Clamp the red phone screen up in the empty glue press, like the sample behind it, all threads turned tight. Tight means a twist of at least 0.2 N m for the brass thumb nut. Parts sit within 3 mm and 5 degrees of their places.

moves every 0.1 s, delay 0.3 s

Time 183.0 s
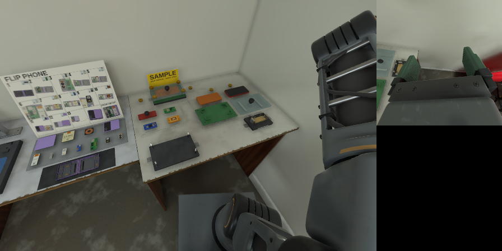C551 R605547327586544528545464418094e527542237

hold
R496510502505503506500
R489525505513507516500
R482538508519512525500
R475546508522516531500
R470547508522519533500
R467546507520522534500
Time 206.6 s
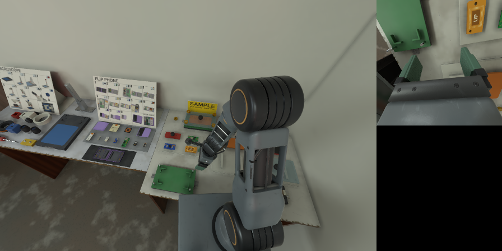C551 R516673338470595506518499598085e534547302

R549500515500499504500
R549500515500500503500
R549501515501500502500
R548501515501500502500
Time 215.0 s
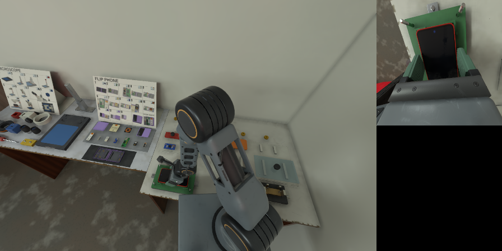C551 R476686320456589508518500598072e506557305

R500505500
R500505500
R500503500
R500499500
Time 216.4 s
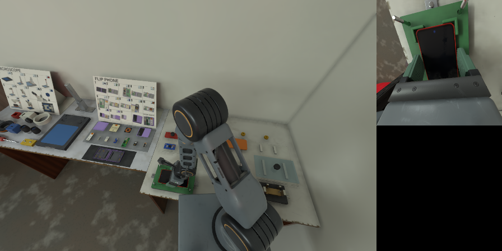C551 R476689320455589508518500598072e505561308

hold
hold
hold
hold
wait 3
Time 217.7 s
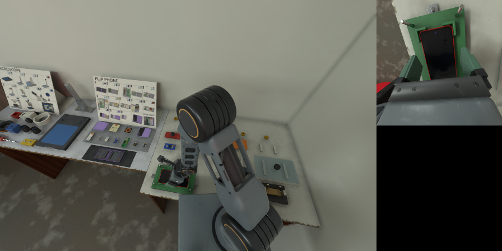C550 R477683320455589508518500598085e509555304

R542495527
R543497527
R544499526
R544500527500500499500
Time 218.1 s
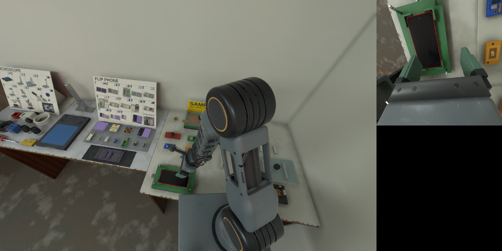C550 R492674330456589508518500598085e523549302

R543501527
R543501527
R543501527500500499500
R544500528
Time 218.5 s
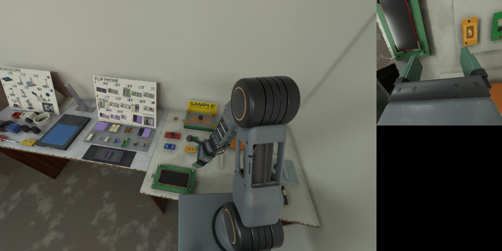C551 R511673342456589508518500598085e536550306

R543500527
R543501527500500499500
R543501527
R543502527
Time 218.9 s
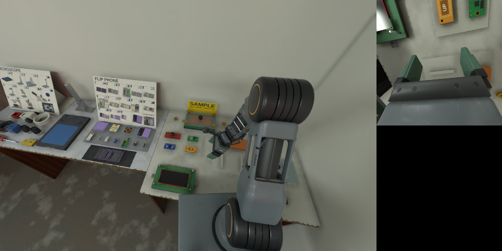C551 R531673354457590508518500598085e546553311

R542503527500501499500
R540504526
R532506520
R521507513
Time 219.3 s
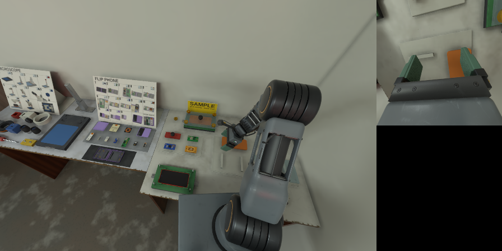C551 R550674365457590508518500598085e556559315

R510504507500500499500
hold
hold
hold
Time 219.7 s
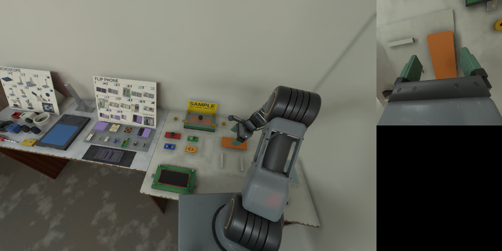C551 R565676374458590508519500598085e563567319

R500510499
R500520498
R500525499
R500524500
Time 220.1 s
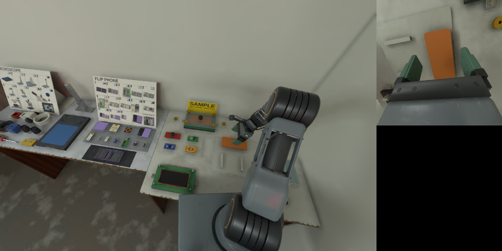C551 R565676375459591508519500598085e564567320

R500519500
R500514500
R500507500
R500502500
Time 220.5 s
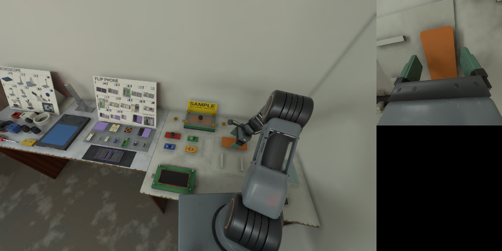C551 R565686374459591508519500598085e565573324

hold
hold
R500500500500500500476
hold
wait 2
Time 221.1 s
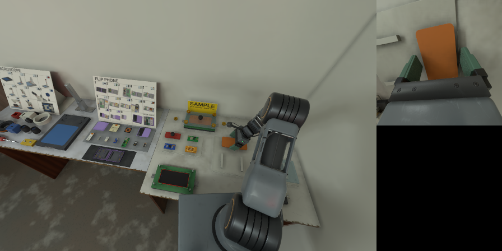C551 R565690374459591508519500598085e566576325

hold
hold
hold
hold
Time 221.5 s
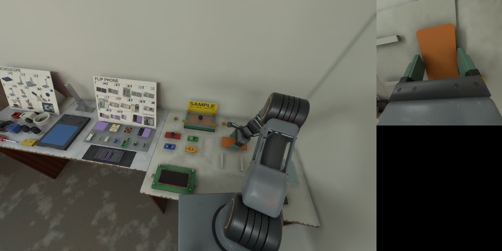C551 R565690374459591508519500598072e566576325

R499485499
R496470497
R484466490
R470470482
R461478477
R458486474
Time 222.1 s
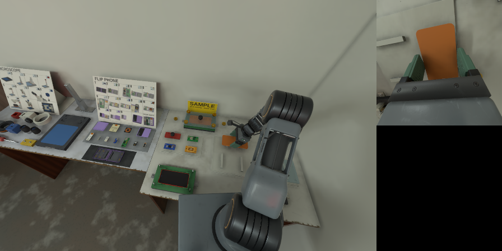C551 R565684374459591508519500598071e564571322

R457492473
R456495473
R456498473
R456499473
